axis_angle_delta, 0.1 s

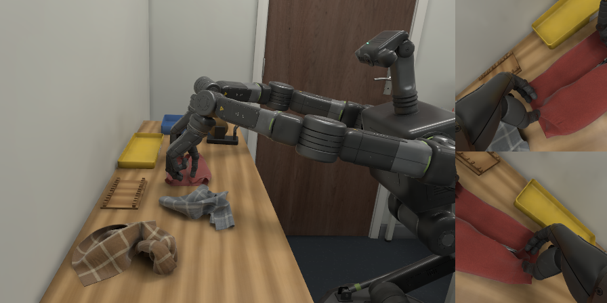R 733 -196 830, -21 0 -98, 98 -1 -21, 20, tips 15 29 124, 24 64 125, 6 64 125, -10 40 66, -22 39 59. L 729 3 830, -20 -5 -98, -98 3 20, 20, tips 15 -29 124, 24 -64 125, 6 -65 126, -10 -40 66, -21 -39 60. Base. Camera 710 984 1231, -9 -94 -32, -100 8 6

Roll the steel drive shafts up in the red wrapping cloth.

right position: 0.3 -0.1 0.5; rotation: -0.20 -0.98 0.00 1.5; gripper: 2.0; thumb: 0.0 0.0 -0.1; index: 0.0 0.0 0.0; middle: 0.0 0.0 0.0; ring: 0.0 0.0 -0.1; little: 0.0 0.0 -0.1
left position: 0.3 0.0 0.6; rotation: 0.14 -0.99 0.00 1.4; gripper: 2.0; thumb: 0.0 0.0 0.0; index: 0.0 0.0 0.0; middle: 0.0 0.0 0.0; ring: 0.0 0.0 -0.1; little: 0.0 0.0 0.0
base: 0.0 0.0 0.0
